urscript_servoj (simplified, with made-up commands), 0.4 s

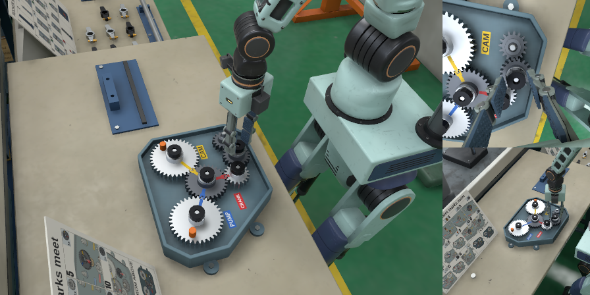R joints -12 9 -20 145 6 26 -127, 299 -32 101, 0 0 -100, -91 -41 1, 40. Torso joints 405. Base. Camera 605 551 828, -27 -60 -75, -94 34 7
servoj([-0.2142, 0.1576, -0.3422, 2.5381, 0.1098, 0.4616, -2.2206])
rq_move(181)
set_torso([0.405])
set_base([0.000, 0.000, 0.0000])

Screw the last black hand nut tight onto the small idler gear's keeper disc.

rq_move(221)
